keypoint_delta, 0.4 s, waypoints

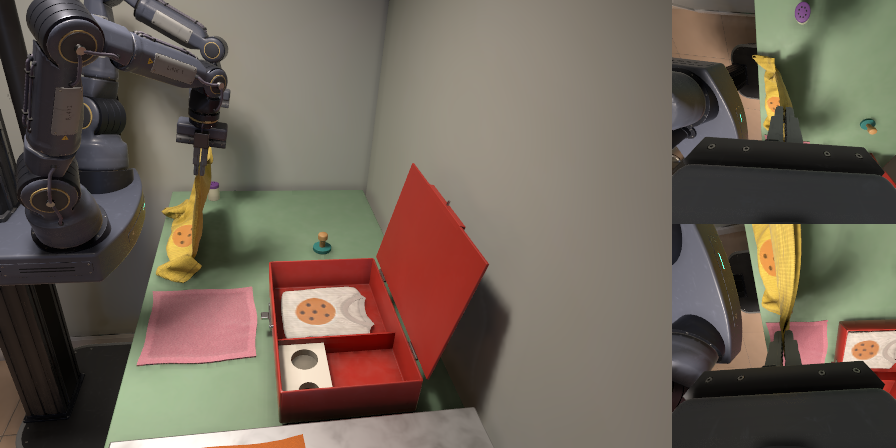R -295 503 1070, -15 99 1, 98 14 17, 3. L -343 504 1356, -13 98 -13, 98 14 15, 2. Base. Camera 815, 4 51 86, 100 -7 0

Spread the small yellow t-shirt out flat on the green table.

R504504501496499499505500500 L504504501505501501496500499
